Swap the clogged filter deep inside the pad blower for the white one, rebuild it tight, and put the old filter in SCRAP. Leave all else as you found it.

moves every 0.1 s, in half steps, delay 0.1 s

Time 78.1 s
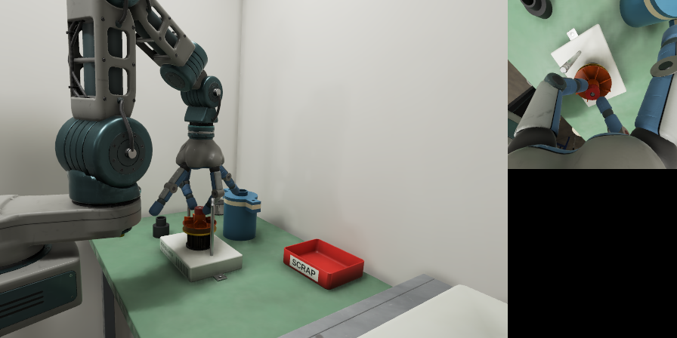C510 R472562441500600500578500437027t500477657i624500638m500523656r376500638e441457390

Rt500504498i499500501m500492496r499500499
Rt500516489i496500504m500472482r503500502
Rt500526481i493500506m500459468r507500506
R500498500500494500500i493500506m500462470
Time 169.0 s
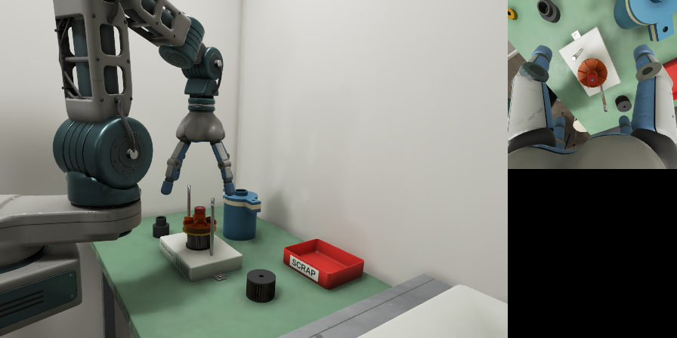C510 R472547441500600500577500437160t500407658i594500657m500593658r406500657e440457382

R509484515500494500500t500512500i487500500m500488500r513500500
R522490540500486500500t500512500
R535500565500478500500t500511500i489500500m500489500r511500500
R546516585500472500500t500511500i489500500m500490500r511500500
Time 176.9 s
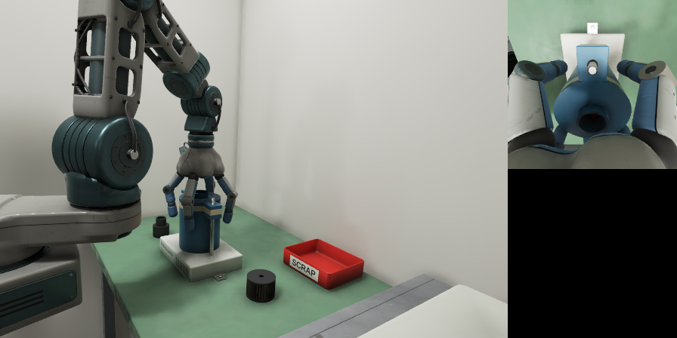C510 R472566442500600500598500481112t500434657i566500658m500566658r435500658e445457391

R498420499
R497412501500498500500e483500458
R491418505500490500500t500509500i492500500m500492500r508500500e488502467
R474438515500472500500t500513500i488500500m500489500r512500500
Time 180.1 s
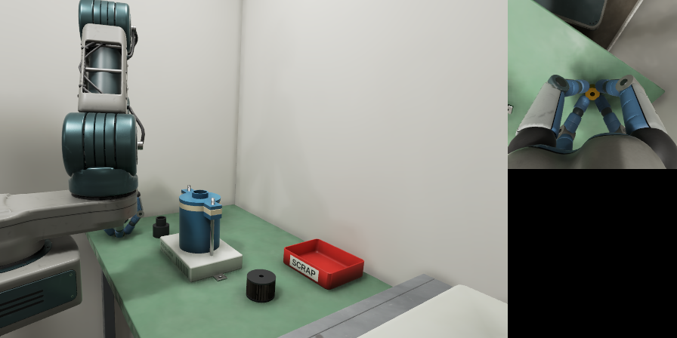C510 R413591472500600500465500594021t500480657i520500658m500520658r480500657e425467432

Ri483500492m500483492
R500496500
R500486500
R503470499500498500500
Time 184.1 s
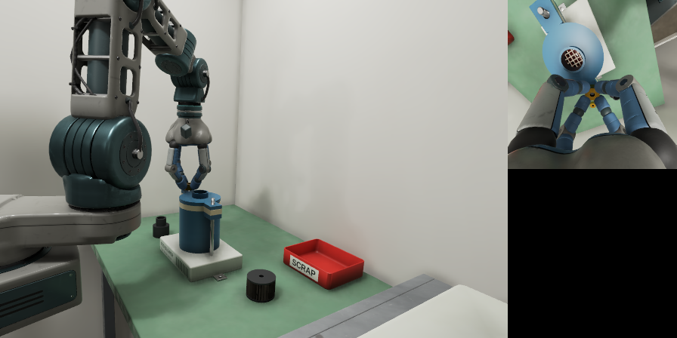C510 R463551455500600500422500563018t500481656i518500656m500518657r482500656e445457391

R500502500499616502500i484498492r515498492
R500502500500618500500i484498492r515498492
R500502500500618500500i484498492r515498492
R500502500500616500500i484498492r515498492
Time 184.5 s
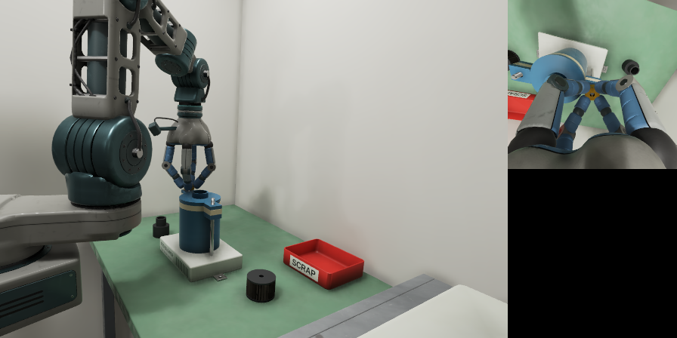C510 R464551455500600500507500600018t500481656i518500656m500518657r482500656e443457392

R500502500499616502500i484498492r515498492
R500502500500618500500i484498492r515498492
R500502500500618500500i484498492r515498492
R500502500500616500500i484498491r515498492
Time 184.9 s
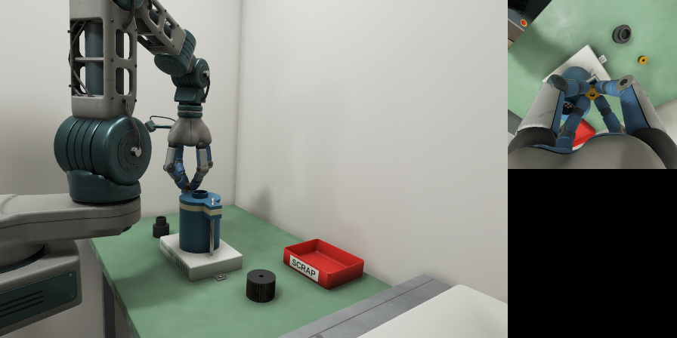C510 R464552455500600500580500561018t500481656i518500656m500518657r482500656e441457393

R500502500500616500500i484498492r515498492e492500503
R500502500500616500500i484498492r515498492
R500502500500616500500i484497492r515497492
R500502500500618500500i484497492r515497492
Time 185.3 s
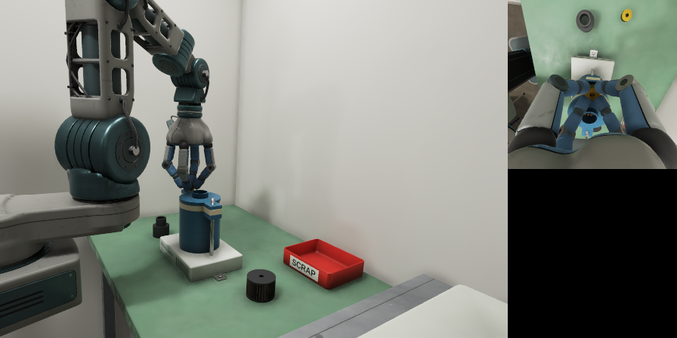C510 R464552455500600500598500480018t500481656i518500656m500518657r482500656e438457394

R500502500500618500500i484497492r515497492
R500502500500616500500i484497492r515497492
R498502499500612500500t500507497i488498494m500487494r511498495
R498502499500594500500t500502499i496499498m500496498r504499498
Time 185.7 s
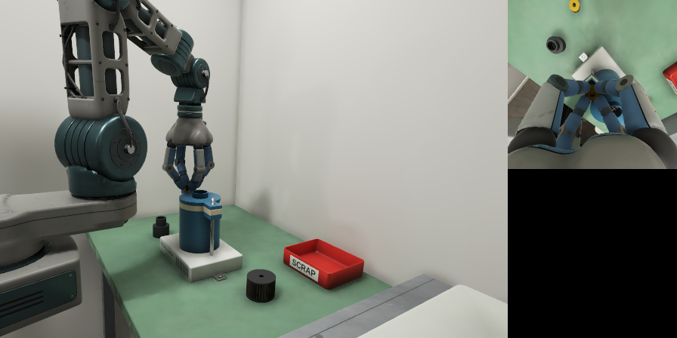C510 R464552455500600500550500413018t500481656i518500656m500518657r482500656e434457396

R500502500500564500500t500499500i501500500m500501500r499500500e492500503
R500502500500512500500t500497500i503500500m500503500r497500500
R500500500500462500500t500495500i505500500m500505500r495500500
R500500500500418500500t500491500i509500500m500510500r491500500
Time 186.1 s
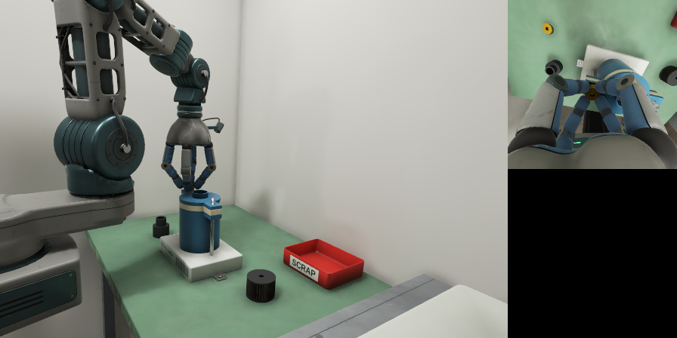C510 R463552455500600500507500400021t500479656i521500657m500520657r480500657e432457397

R500498500500392500500t500493501m500508501r492500501
R502500501500380500500i505500501
R500500500500378500500
R500500500500378500500m500501500
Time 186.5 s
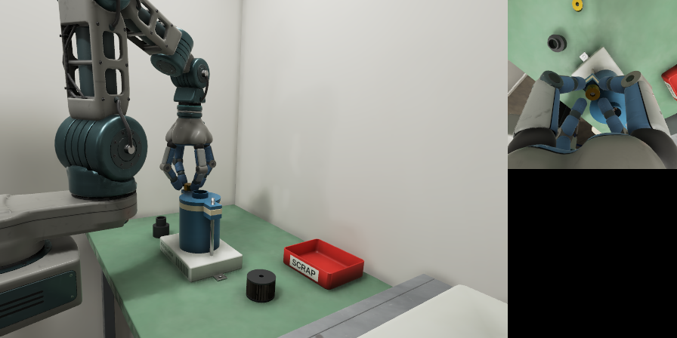C510 R463552455500600500562500422037t500472657i528500657m500528657r473500657e435457395

R500500500500378500500
R500500500500380500500
R500500500500380500500
R500500500500378500500
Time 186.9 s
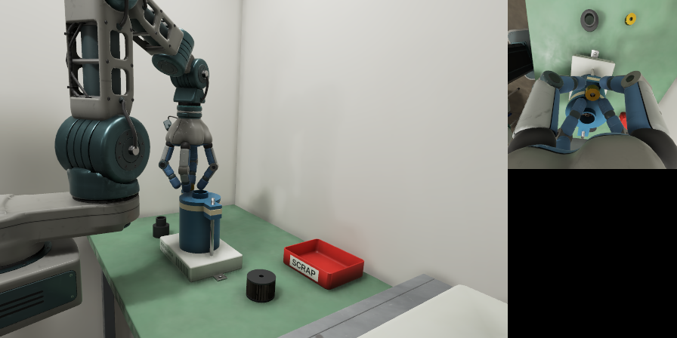C510 R463552455500600500600500510039t500471657i529500658m500529658r471500657e439457394

R500500500500378500500
R500500500500378500500
R500500500500380500500
R500500500500380500500
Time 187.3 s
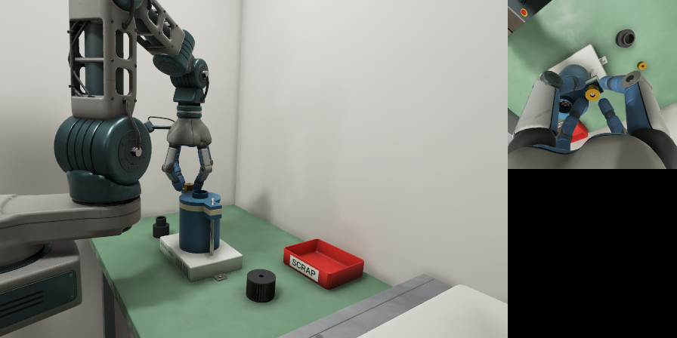C510 R463552455500600500555500583039t500471657i529500658m500529658r471500657e441457392

R500500500500378500500
R500500500500378500500
R500500500500378500500
R500500500498378499500
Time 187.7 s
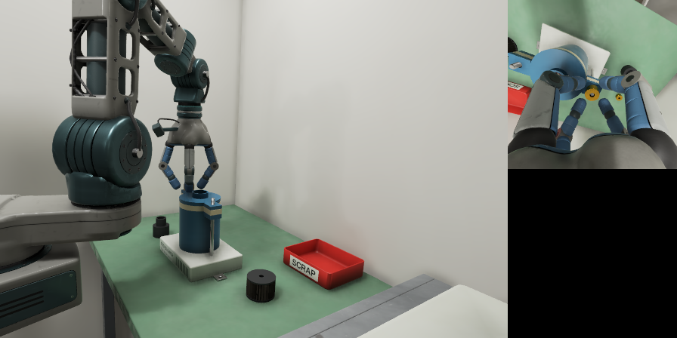C510 R463552455500600501470499596039t500471657i529500658m500529658r471500657e443457392

R500500500498380499500
R500500500500380500500
R500500500500378500500
R500498500500378500500
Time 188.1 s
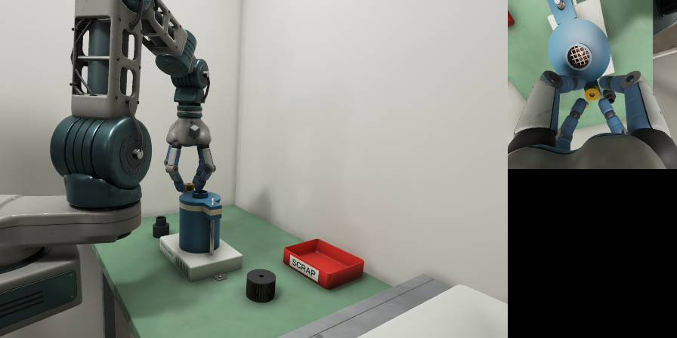C510 R463552455500600500407500538039t500471657i529500658m500529658r471500657e445457392

R500500500500380500500t500505500i493500500m500494500r506500500
R500500500500380500500t500511500i488500500m500488500r512500500
R500500500500382500500t500511500r511500500
R500500500500402500500t500503499i494500498m500494498r505500498
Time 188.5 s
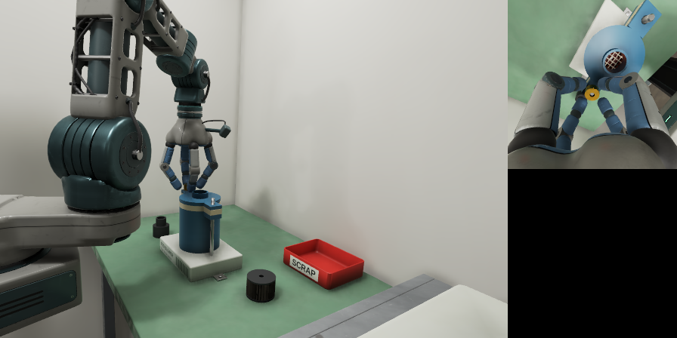C510 R463552455500600500412500452030t500476657i524500658m500525658r476500657e446458391

R500500500502430501500t500506497i489500494m500490495r510500495
R500500500502462501500t500510494i483500490m500484491r516500491
Ri483500491
hold
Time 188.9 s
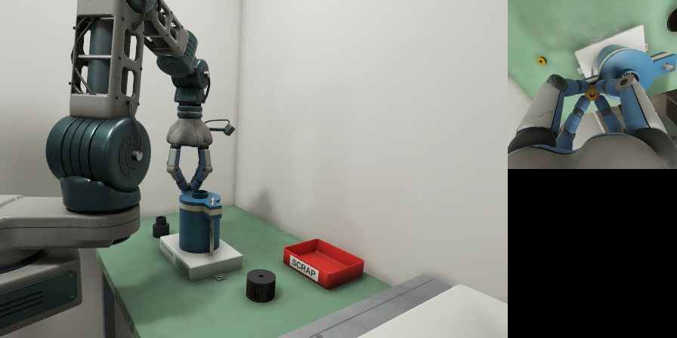C510 R463552455500600500449500414019t500481656i519500657m500518656r481500656e446458391

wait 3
R500496500
hold
hold
R500496500500524500500
R500496500500552500500
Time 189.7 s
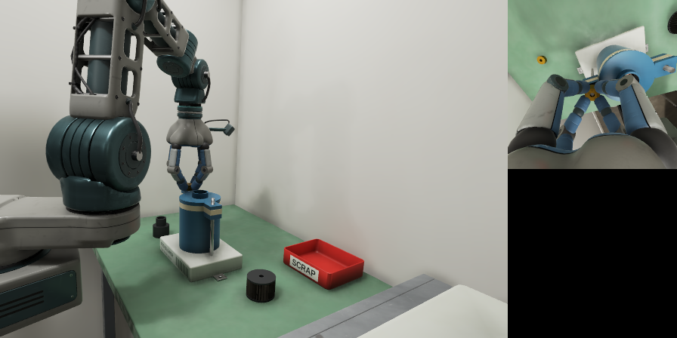C510 R463552455500600500449500414018t500481656i519500657m500518656r482500656e446458391

R500496500500584500500
R500496500500608500500e503502499
R500496500500620500500
R500496500500622500500
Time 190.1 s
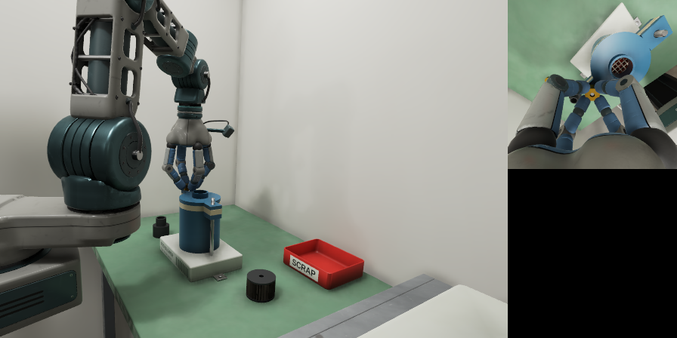C510 R463552455500600500411500454018t500481656i519500657m500518656r482500656e446458391

R500496500498622499500
R500496500500622500500
R500496500500622500500
R500496500500620500500
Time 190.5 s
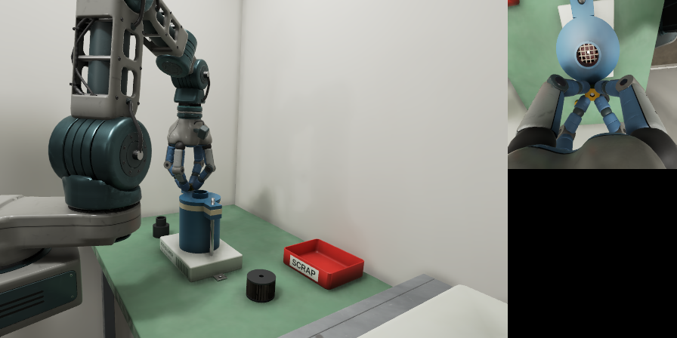C510 R463552455500600500404500529018t500481656i519500657m500518656r482500656e445458391

R500496500500620500500
R500496500500622500500
R500496500500622500500
R500496500500622500500
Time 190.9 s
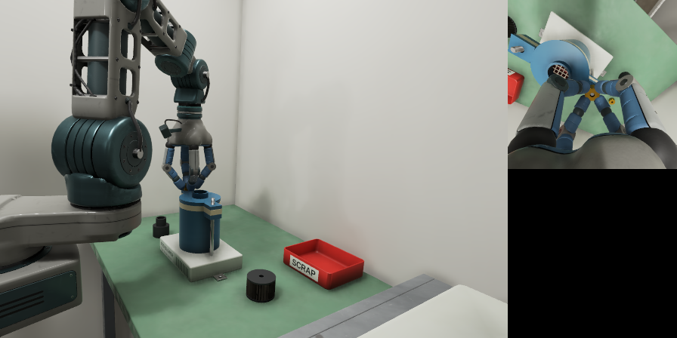C510 R463552455500600500462500592018t500481656i519500657m500518656r482500656e444457392

R500496500500622500500
R500496500500622500500e497500503
R500496500500622500500
R500496500502622501500
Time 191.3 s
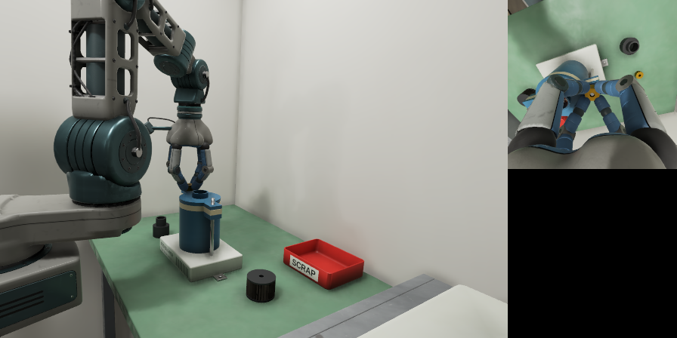C510 R464552455500600500557500582018t500481656i519500657m500518656r482500656e442457393

R500496500502622501500
R500496500500620500500
R500496500500620500500i484499492r515499492
R499496502500622500500
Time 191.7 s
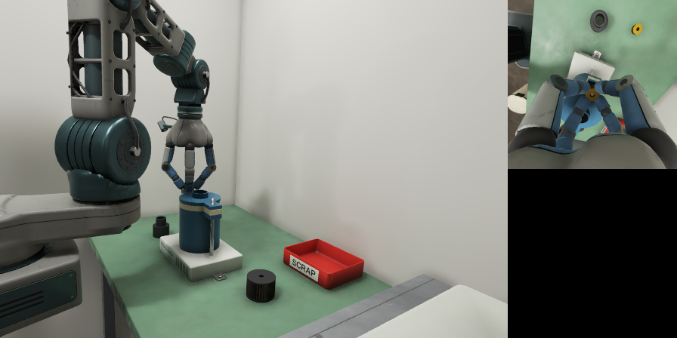C510 R464552455500600500600500508018t500481656i519500657m500518656r482500656e439457394

R499496502500622500500
R499496502500622500500
R499496502500622500500e485500504
R500496500501618498500t500506497i488499494m500489494r512499494
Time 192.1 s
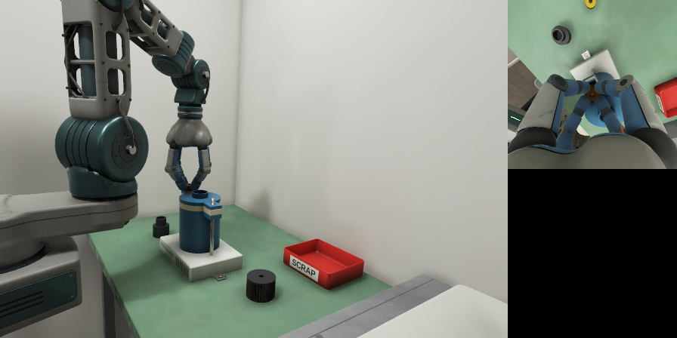C510 R464552455500600500569500428018t500481656i518500657m500518656r482500656e435457396

R500496500501596498500t500502499i496500498m500496498r504500498
R499496502500566500500t500499500i501500500m500501500r499500500
R499496502500514500500t500497500i503500500m500503500r497500500
R500498500500462500500t500495500i505500500m500505500r495500500
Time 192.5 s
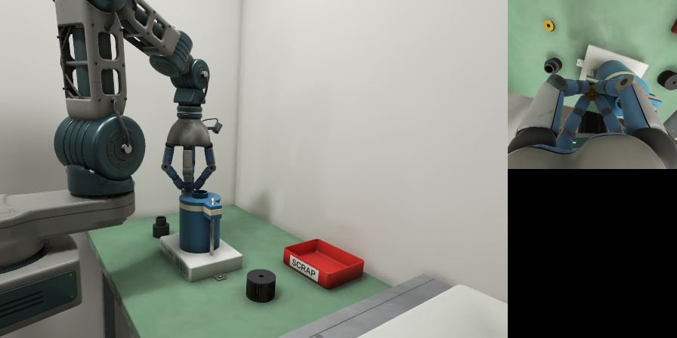C510 R463552455500600500507500400020t500480656i520500657m500519657r481500657e432457397

R500500500500418500500t500493501i509500500m500508500r491500500
R501500498500392500500t500494501i507500500m500508500r493500501
R501500498500380500500t500496501m500505501
R498500499500378500500
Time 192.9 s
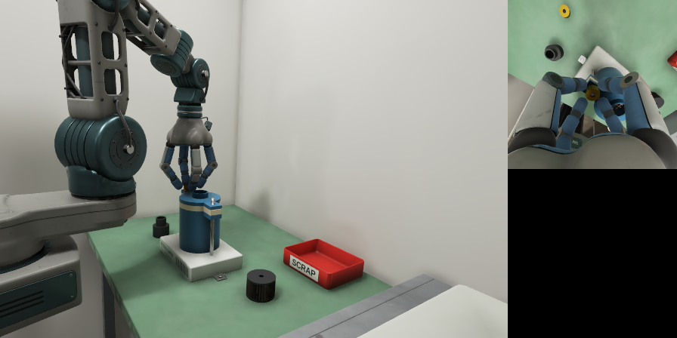C510 R464552455500600500553500415034t500474657i527500657m500527657r473500657e435457396

R500500500500378500500t500499500r499500500
R500500500500380500500t500499500r499500500e524500491
R500500500500380500500
R500500500500378500500
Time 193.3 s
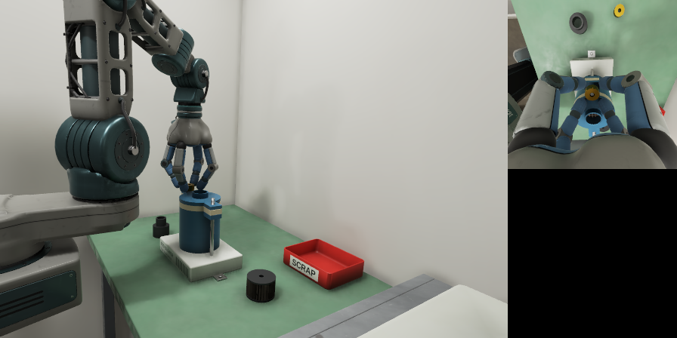C510 R463552455500600500599500488038t500472657i529500657m500529658r472500657e439457394

R500500500500378500500
R500500500500378500500
R500500500500380500500
R500500500498380499500
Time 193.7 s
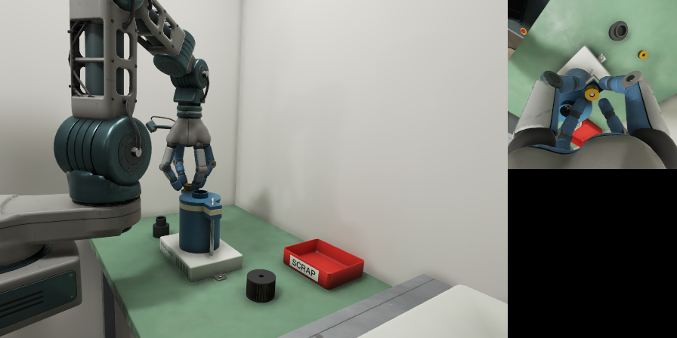C510 R463552455500600500572500569039t500471657i529500657m500529658r471500657e442457392

R500500500498378499500
R500500500500378500500
R501500498500380500500
R500500500500380500500
